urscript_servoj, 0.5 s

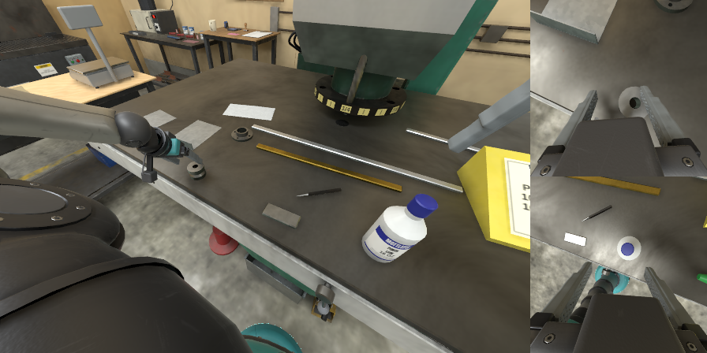R joints 111 46 -74 113 -68 98 -122, 351 -96 316, 16 21 -96, 25 -95 -16, 80. L joints 39 108 -72 119 52 -34 70, 321 488 50, 50 22 -84, 49 -87 7, 66. Torso joints 345. Camera 77 43 445, 58 37 -72, 53 -85 0
servoj([1.9380, 0.8110, -1.2903, 1.9681, -1.1924, 1.7026, -2.1206]) # right
rq_move(0) # right
servoj([0.6836, 1.8901, -1.2572, 2.0732, 0.9085, -0.5932, 1.2261]) # left
rq_move(46) # left
set_torso([0.345])

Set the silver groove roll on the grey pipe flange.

servoj([1.9379, 0.8115, -1.2901, 1.9699, -1.1922, 1.7024, -2.1197]) # right
servoj([0.6827, 1.8458, -1.1361, 2.1639, 0.9542, -0.8379, 1.2295]) # left
rq_move(1) # left
